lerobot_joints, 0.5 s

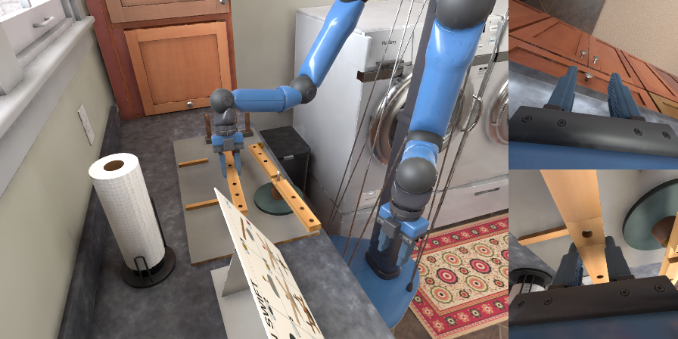R joints -16 29 75 19 -96 -65, 597 1 107, 4 34 -94, -99 10 0, 33. L joints 43 -9 120 0 -109 -30, 302 421 69, 4 4 -100, -22 98 3, 45. Torso joints 825. Base. Camera 753 826 683, -22 -79 -56, -95 30 -4
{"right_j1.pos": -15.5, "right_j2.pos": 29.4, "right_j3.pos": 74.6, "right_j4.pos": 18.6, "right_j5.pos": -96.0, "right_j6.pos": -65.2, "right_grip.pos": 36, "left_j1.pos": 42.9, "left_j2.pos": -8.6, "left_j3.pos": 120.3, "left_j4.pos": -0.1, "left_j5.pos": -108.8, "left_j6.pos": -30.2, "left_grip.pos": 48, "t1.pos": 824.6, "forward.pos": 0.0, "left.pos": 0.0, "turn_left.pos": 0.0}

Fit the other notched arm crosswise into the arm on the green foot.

{"right_j1.pos": -19.4, "right_j2.pos": 24.6, "right_j3.pos": 87.9, "right_j4.pos": 14.3, "right_j5.pos": -97.7, "right_j6.pos": -41.2, "right_grip.pos": 1, "left_j1.pos": 42.9, "left_j2.pos": -8.7, "left_j3.pos": 120.3, "left_j4.pos": 0.0, "left_j5.pos": -108.8, "left_j6.pos": -30.3, "left_grip.pos": 48, "t1.pos": 824.7, "forward.pos": -0.1, "left.pos": -0.1, "turn_left.pos": 0.0}
